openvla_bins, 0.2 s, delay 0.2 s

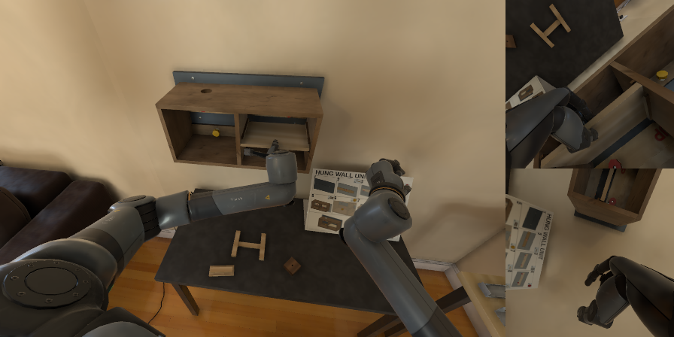R 384 29 552, 89 3 45, -27 -76 59, 24, tips 17 18 123, 26 74 125, 6 44 75, -13 40 66. L 75 -77 721, 13 -73 67, 4 -68 -74, 6, tips 16 -34 122, 24 -57 123, 6 -56 123, -14 -43 56. Base. Head 23 42. Camera 884, 0 -75 -66

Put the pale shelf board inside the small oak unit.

128 128 128 128 128 128 64 128 128 128 128 128 128 128 128 128 128 128 128 128 128 128 128 128 128 25 128 129 128 128 127 128 128 126 127 128 128 128 128 128 128 128 128
